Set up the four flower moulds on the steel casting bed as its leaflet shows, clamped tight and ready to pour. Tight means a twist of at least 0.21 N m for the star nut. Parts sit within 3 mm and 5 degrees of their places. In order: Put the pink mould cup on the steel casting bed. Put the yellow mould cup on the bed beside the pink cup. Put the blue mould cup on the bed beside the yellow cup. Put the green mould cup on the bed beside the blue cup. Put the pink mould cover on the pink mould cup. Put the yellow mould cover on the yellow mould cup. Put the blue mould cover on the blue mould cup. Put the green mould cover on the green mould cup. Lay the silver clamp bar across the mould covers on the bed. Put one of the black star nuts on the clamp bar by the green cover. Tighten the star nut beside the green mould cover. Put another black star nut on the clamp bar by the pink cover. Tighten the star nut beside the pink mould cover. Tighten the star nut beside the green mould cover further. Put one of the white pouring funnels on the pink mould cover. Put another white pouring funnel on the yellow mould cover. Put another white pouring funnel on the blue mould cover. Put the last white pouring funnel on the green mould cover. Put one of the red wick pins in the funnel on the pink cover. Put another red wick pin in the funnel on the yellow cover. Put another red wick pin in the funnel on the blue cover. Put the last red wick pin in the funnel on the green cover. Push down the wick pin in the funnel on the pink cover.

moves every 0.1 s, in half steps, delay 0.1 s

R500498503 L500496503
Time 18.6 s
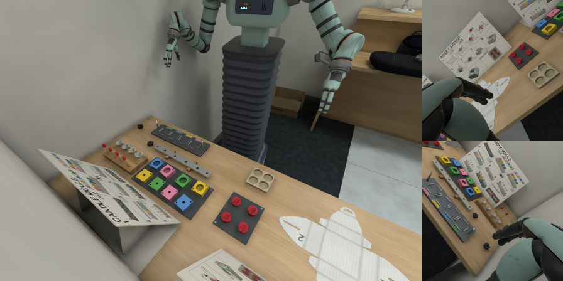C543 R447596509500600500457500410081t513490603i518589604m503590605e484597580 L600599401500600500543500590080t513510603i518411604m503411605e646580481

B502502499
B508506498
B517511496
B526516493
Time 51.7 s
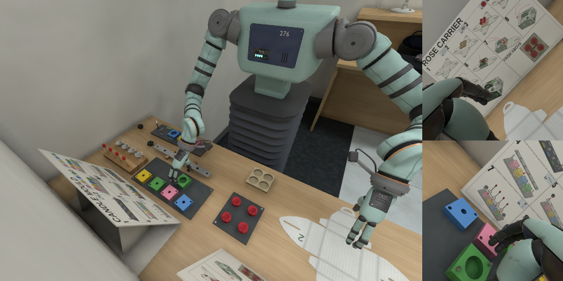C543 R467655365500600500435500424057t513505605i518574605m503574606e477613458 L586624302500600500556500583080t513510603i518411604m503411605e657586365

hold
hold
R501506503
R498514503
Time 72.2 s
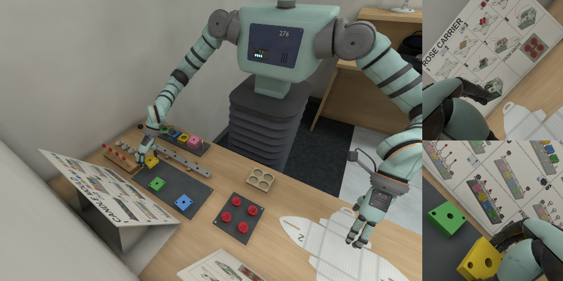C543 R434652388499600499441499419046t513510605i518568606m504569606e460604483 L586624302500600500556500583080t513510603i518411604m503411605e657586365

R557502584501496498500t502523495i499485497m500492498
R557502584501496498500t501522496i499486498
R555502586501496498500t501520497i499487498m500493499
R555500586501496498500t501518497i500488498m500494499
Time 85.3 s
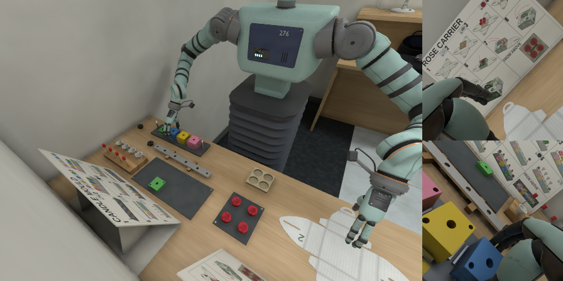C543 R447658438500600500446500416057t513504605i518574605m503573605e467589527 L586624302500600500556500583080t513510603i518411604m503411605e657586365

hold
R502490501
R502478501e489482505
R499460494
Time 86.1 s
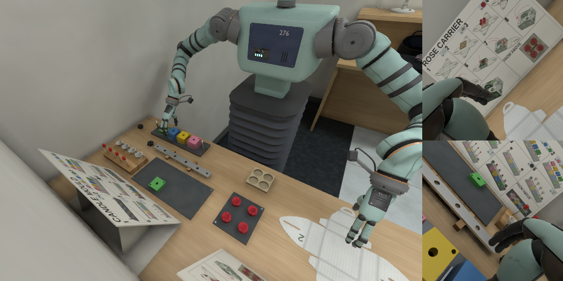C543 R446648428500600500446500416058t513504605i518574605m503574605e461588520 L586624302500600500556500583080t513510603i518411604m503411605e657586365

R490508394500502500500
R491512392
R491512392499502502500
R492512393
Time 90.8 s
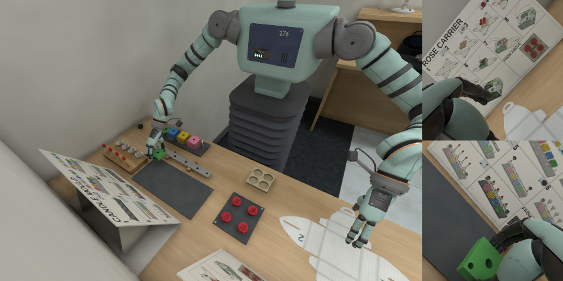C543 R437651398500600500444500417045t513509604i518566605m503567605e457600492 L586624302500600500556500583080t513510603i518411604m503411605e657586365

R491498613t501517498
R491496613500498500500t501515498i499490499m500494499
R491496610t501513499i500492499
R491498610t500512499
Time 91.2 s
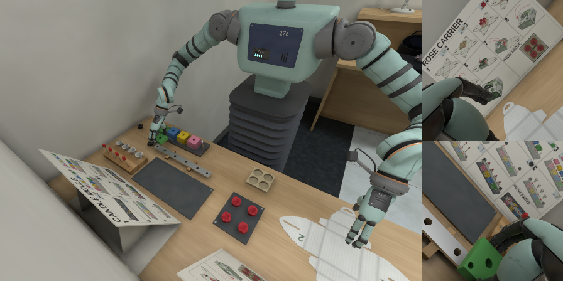C543 R435650422500600499445499416045t513509605i518567605m503567605e458590514 L586624302500600500556500583080t513510603i518411604m503411605e657586365

R492498608t500511499i500493499m500495499
R493498599t500512499
R494500583503498499500t500513499
R496510553t500514499i500492499
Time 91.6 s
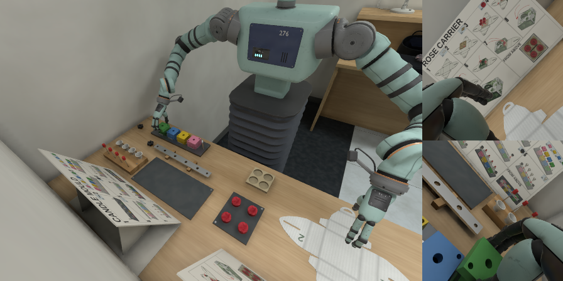C543 R433651444500600500446500416045t513509605i518566605m503567605e461577529 L586624302500600500556500583080t513510603i518411604m503411605e657586365

R498518525
R499512509m500494499
R501502503
hold
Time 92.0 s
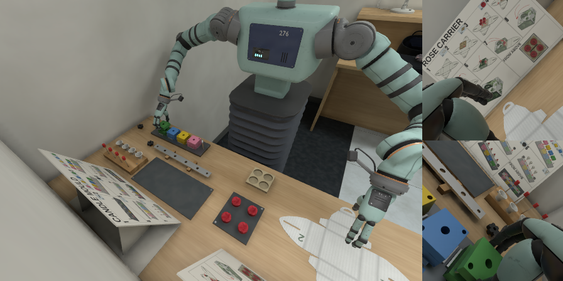C543 R433654447500600501446501416045t513509605i518566605m503567605e462576530 L585624302500600500556500583080t513510603i518411604m503411605e657586365

hold
R501502498501500503500
R501508498501500506500
R501512498
R500512500
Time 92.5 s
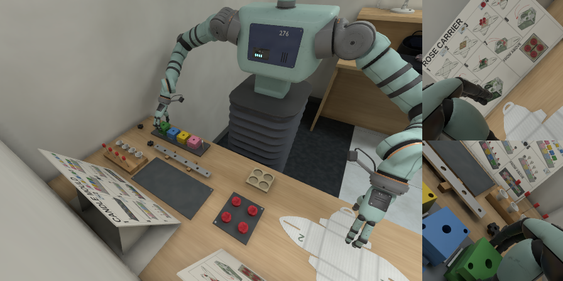C543 R433655447498600501446500416045t513509605i518566605m503567605e463579530 L586624302500600500556500583080t513510603i518411604m503411605e657586365

R502510501
R502508501
hold
hold
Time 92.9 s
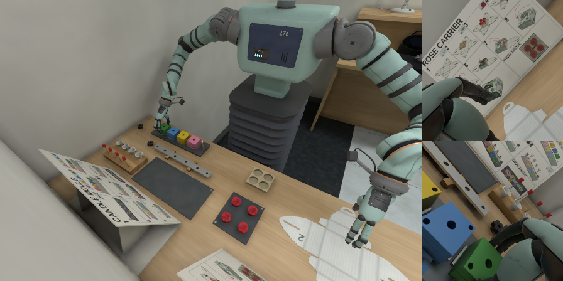C543 R433658447498600501446500416045t513508605i518566605m503566605e464581529 L586624302500600500556500583080t513510603i518411604m503411605e657586365

Rt501511499i499494499m500496499
Rt500504500i500498500m500499500
Rt500499500i500501500m500501500
Rt500499500i500501500m500501500
Rt500498500i500502500m500502500
Rt500498500i500502500m500503500
Rt500495500i500507500m500507500
Rt500497500i500506500m500506500
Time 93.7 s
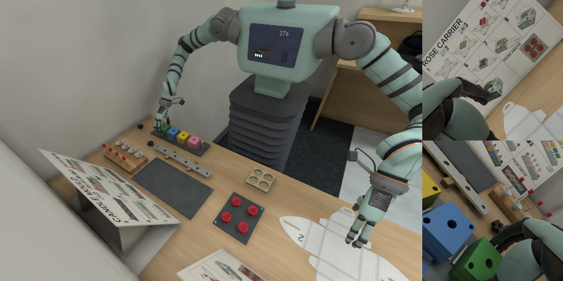C543 R433658447498600501446500416051t513506605i518569605m503570606e464581529 L586624302500600500556500583080t513510603i518411604m503411605e657586365

Rt500499500
hold
R502496501
R500486500
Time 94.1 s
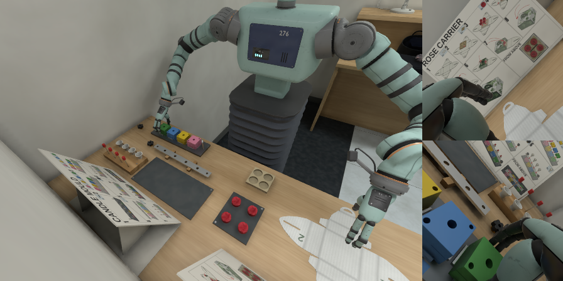C543 R433658447498600501446500416059t513503605i518575605m503575606e464581529 L586624302500600500556500583080t513510603i518411604m503411605e657586365

R501472498t500501500m500499500
R507456490t500504500i500497500
R515448474t500501500i500498500m500498500
R529464450t500505500i500496500m500498499
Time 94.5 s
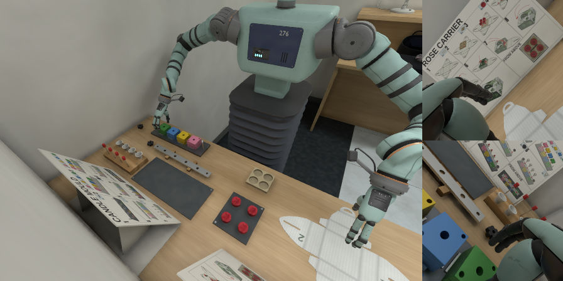C543 R434650444498600501446500416055t513506605i518573605m503574606e462577530 L586624302500600500556500583080t513510603i518411604m503411605e657586365

R539488428498502499500t501514499i500490500m500494499
R546504415t500501500i500499500m500499500
R549508410498502499500t500510499i500492499m500495500
R549510410t499496500i500502500m500499500
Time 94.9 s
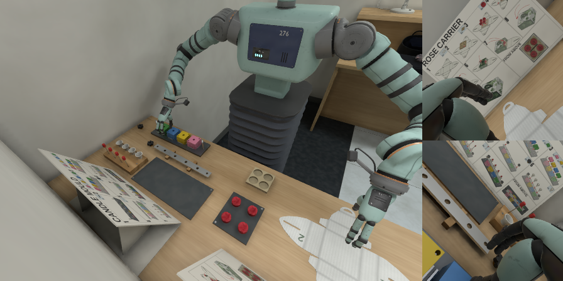C543 R444650426498600500445499417044t513512605i518567605m503570605e463592518 L586624302501600500556500583080t513510603i518411604m503411605e657586365

R549510410499502497500t500499500i500499500m500498500
R548510412i500502500m500499500
R547510413t500501500i500499500m500498500
R544510421498502499500t500504500i500498500m500499500
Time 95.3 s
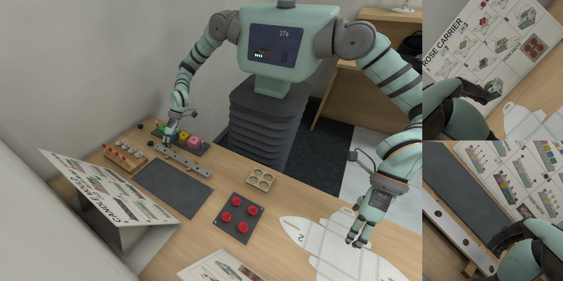C543 R454653406500600501444500417043t513512605i518567605m503568605e466606500 L586624302501600500556500583080t513510603i518411604m503411605e657586365

R539508432t501511499i500493500m500497500e517530432
R525512456t500501500i500499500m500499500
R511514481t500497500i500502500
R503510495
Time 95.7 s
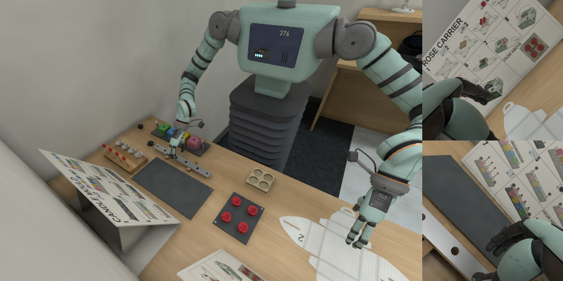C543 R460656395500600500443500418037t513516604i518564605m503566605e469611489 L586624302500600500556500583080t513510603i518411604m503411605e657586365

Ri500502500
hold
R501496503
R501498503
R501510503
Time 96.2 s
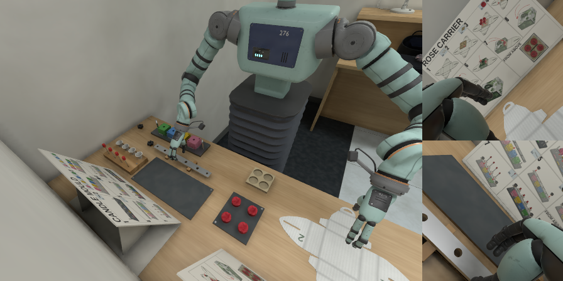C543 R460657395500600500443500418041t513513604i518566605m503566605e469611489 L586624302500600500556500583080t513510603i518411604m503411605e657586365

R499522502
R499526502
R499524502
R501514503
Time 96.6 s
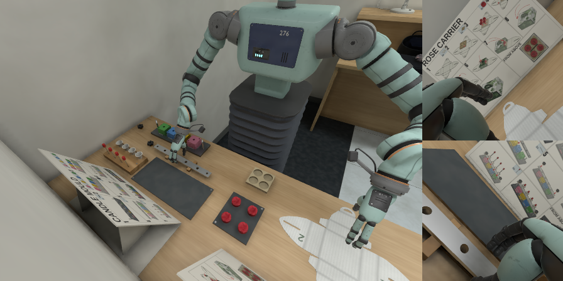C543 R460663395500600500443500418041t513513604i518566605m503566605e471612489 L586624302500600500556500583080t513510603i518411604m503411605e657586365

hold
R501498503
Rt500503500i500497500m500498500
Rt500505500i500492500m500492500
Rt500505500i500490500m500490500
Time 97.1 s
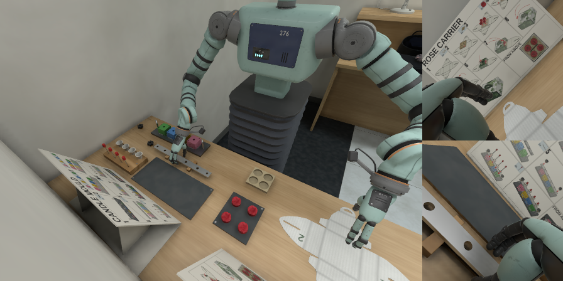C543 R460663395500600500443500418036t513515604i518563605m503564605e471612489 L586624302500600500556500583080t513510603i518411604m503411605e657586365

Rt500505500i500495500m500495500
Rt500504500i500496500m500496500
Rt500504500i499500500
Rt500505499i500497499
Rt501517495i500489496m500495498
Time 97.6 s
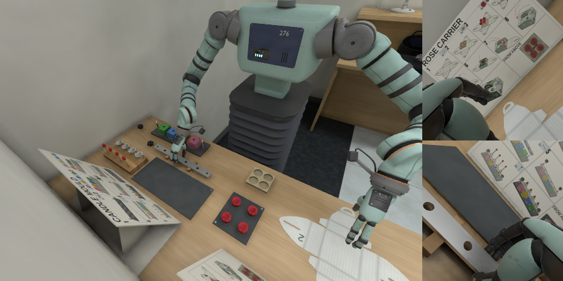C543 R460663395500600500443500418024t513520604i518556605m503557605e471612489 L586624302500600500556500583080t513510603i518411604m503411605e657586365

Rt503528489i500481493m501491496
Rt503530488i499480493m501489496
Rt503531487i499479492m501488495
R501484503t503530488m500488496
R498472511t503527489i499481493m500489496
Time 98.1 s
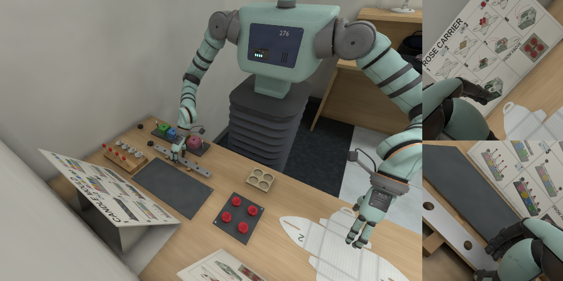C543 R460662395500600500443500418022t513521604i520555605m504557605e471612489 L586624302500600500556500583080t513510603i518411604m503411605e657586365

R494462537t503523492i497484495m500492497
R491456564t502519494i497488496m500493497
R487454583500498500500t502515496i498489497m500494498
R484456595500496500500t501513497i500491498m500495499e476446592
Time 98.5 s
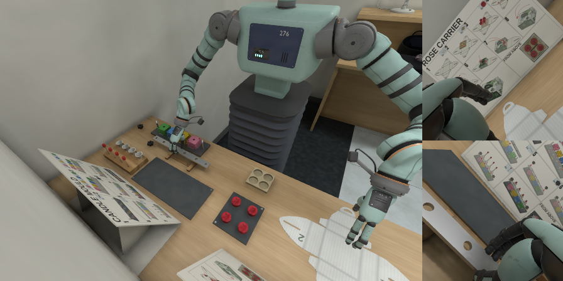C543 R458654407500600500443500418023t513521604i517556605m504556605e468607501 L586624302500600500556500583080t513510603i518411604m503411605e657586365

R483458600t501511497i500492498m500496499
R484460598500498500500t501510498i500493498
R486466585t501509498m500497499
R489478570502498501500t501512497i500492498m500496498
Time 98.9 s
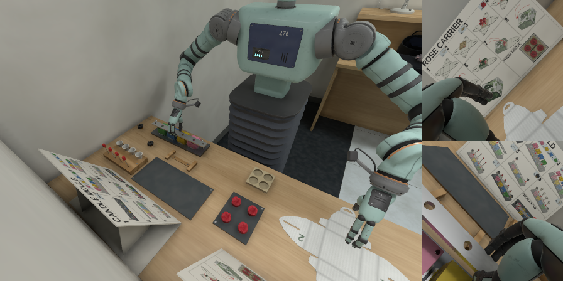C543 R454646428500600499445499416024t513520604i518556605m503556605e465593521 L586624302500600500556500583080t513510603i518411604m503411605e657586365

R495498543t501515496i500491497m500495498
R498514521t502518495i500489497m500494498
R498512506t502520494i499487496
R499502502t502521494m500493498
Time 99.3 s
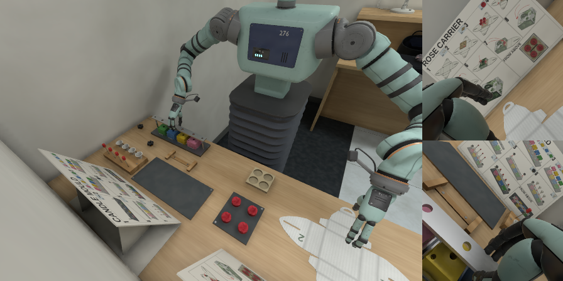C543 R454647433499600500446500416023t513520604i518555605m503556605e467589526 L586624302500600500556500583080t513510603i518411604m503411605e657586365

hold
Rt502520494
Rt501518495i500488497m501494498
R500502500498500499500t501516496i500490497m501495498
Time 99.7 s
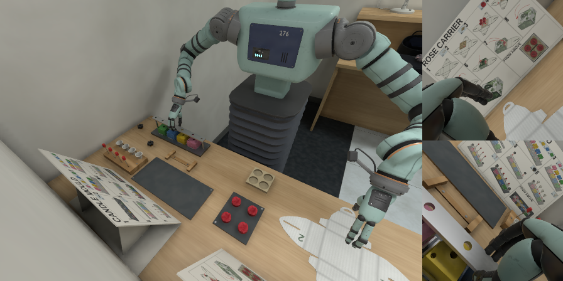C543 R453647433499600500445500416023t513520604i517556605m503556605e467589526 L586624302500600500556500583080t513510603i518411604m503411605e657586365

R500508500497498498500t501514496
R499512502t501513497i500492498m500496499
R499514502t501512497
R502516501
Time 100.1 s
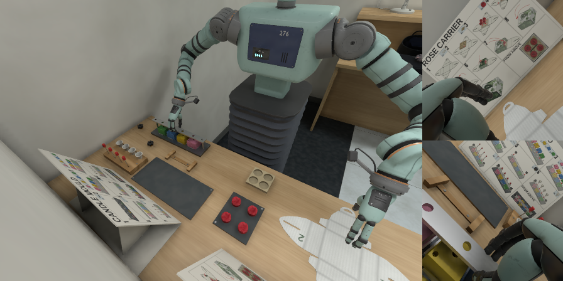C543 R453650433500600499446499416023t513520604i518556605m504556605e467590526 L586624302500600500556500583080t513510603i518411604m503411605e657586365

R502516501t501511497m500496498
R502512501
R502508501t501512497
R501504503t501516496i499490497m500495498
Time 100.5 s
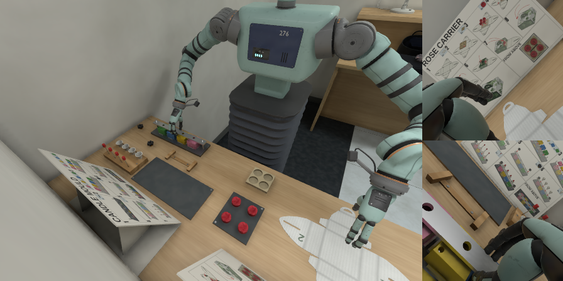C543 R453654433501600499446499416024t513520604i518556605m503556605e469592525 L586624302500600500556500583080t513510603i518411604m503411605e657586365

R499500502t501520495i499488496m500494498
Rt502521494i499487496m500493498
hold
Rt501515496i499491497m500495498
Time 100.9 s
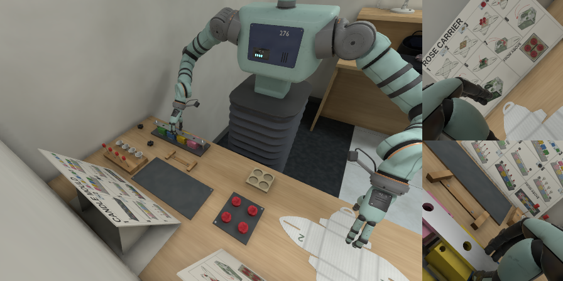C543 R453654433500600498446499416023t513520604i518555605m503556605e469592525 L586624302500600500556500583080t513510603i518411604m503411605e657586365

Rt500505499i500497499m500498499
Rt500499500i500501500m500501500
Rt500499500i500501500m500502500
Rt500499500i500502500m500503500
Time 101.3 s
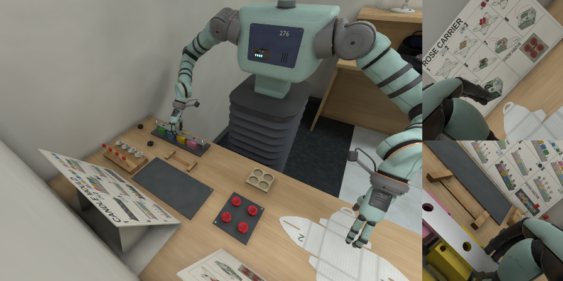C543 R453654433500600498446499416026t513518605i518556605m503557605e469592526 L586624302500600500556500583080t513510603i518411604m503411605e657586365

Rt500499500i500503500m500503500
Rt500495500i500508500m500506500
Rt500494499i500511500m500509500
Rt500496500i500511500m500509500
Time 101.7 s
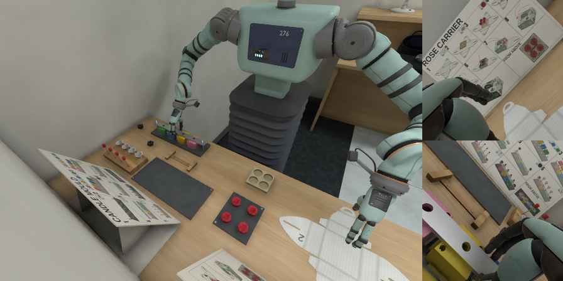C543 R453654433500600499446499416036t513514604i518562605m503562605e469592526 L586624302500600500556500583080t513510603i518411604m503411605e657586365

Rt500499500m501507500
R502496501i500501500m501503500
R502486501i500498500m500499500
R499474502i500497500m500497500
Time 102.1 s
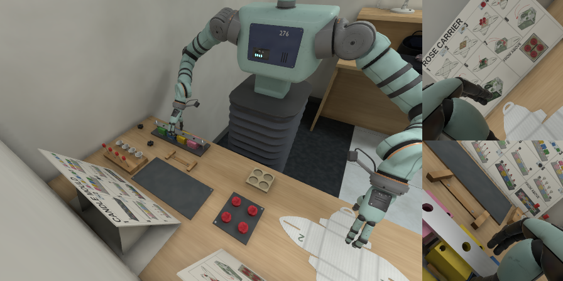C543 R453653433500600499446499416043t513513604i518568605m504568605e468591526 L586624302500600500556500583080t513510603i518411604m503411605e657586365

R487456505500504500500
R471448514500510500500m500499500
R446462526500518500500
R422484537500524500500t500499500i500501500
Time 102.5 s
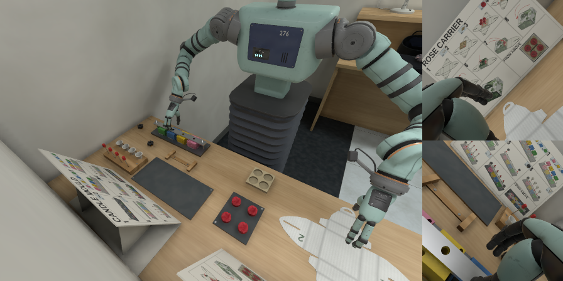C543 R447645436501600499440499420040t513513604i518566605m504566605e465585528 L586624302500600500556500583080t513510603i518411604m503411605e657586365

R410496543500526500500
R408500544502528501500m500501500
R408502544502528501500
R408502544502528501500t500499500e487482498
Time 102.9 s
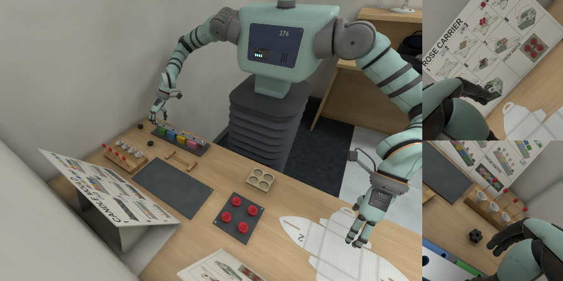C543 R426645446501600499425500434042t513512604i518567605m504567605e463580530 L586624302500600500556500583080t513510603i518411604m503411605e657586365

R408502544502528501500
R408502544502528501500i500501500
R409506542501528503500
R414514541501528503500
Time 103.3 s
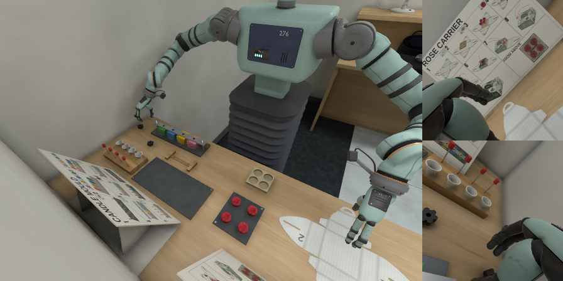C543 R406646455501600499413500451043t513512604i518567605m504567605e460577528 L586624302500600500556500583080t513510603i518411604m503411605e657586365

R435532531502522501500
R459548521502512501500
R481544511501506503500
R496530502
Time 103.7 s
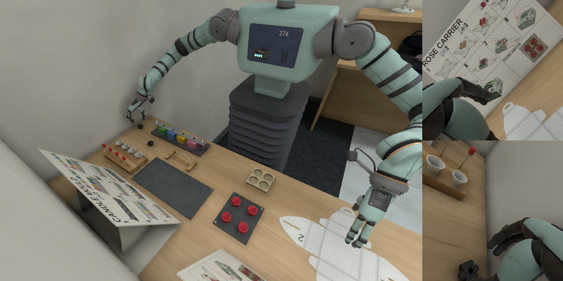C543 R395655460501600500408500461043t513512604i518567605m504567605e459583523 L585624302501600500556500583080t513510603i518411604m503411605e657586365

R503514499
hold
R502498501
hold
R502498501
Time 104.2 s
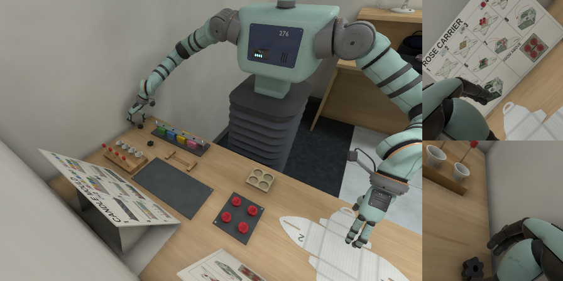C543 R395657460500600500408500462043t513512604i518567605m504567605e460585522 L586624302500600500556500583080t513510603i518411604m503411605e657586365

R502504501
R502510501
R502520501
R502526501
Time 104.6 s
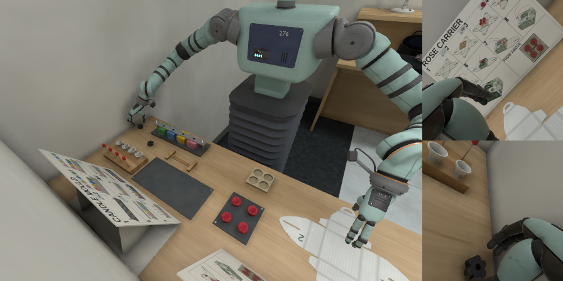C543 R395660460500600500408500461043t513512604i518567605m504567605e461587521 L586624302500600500556500583080t513510603i518411604m503411605e657586365

R502522501
R502514501
hold
hold
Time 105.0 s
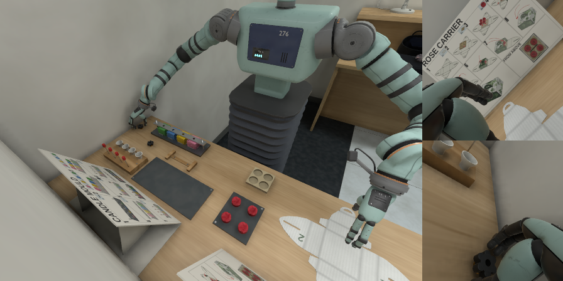C543 R395664460500600500408500462043t513512604i518567605m504567605e461589520 L585624302500600500556500583080t513510603i518411604m503411605e657586365

hold
Rt500506500i500495500m500495500
Rt500511500i500489500m500490500
Rt500504500i500498500m500499500
Rt501514497i499492499m500497499
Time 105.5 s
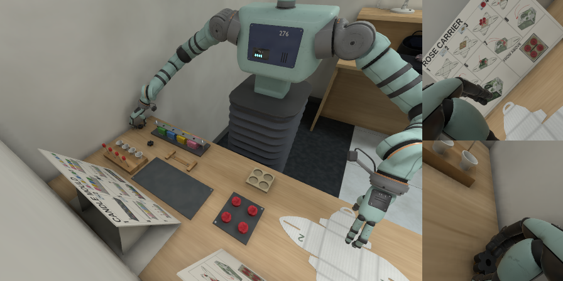C543 R395664460500600500408500462029t513519605i518560605m504560605e461589520 L586624302500600500556500583080t513510603i518411604m503411605e657586365

Rt500502500i500497500m500497500
Rt500502500
Rt500498501i500500501m500501501
Rt501513496i500493498m500499499
